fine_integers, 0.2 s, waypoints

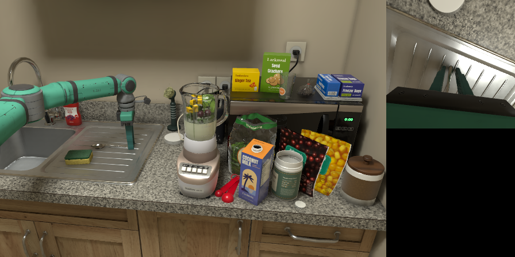R 819 -75 10, 0 0 -100, -97 -23 0, 32. Camera -260 -495 618, 90 12 -43, 13 -99 -1
81941,-7464,1002,-24675,19441,9,3189

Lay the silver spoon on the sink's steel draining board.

81929,-7476,1388,-24676,19438,7,3189
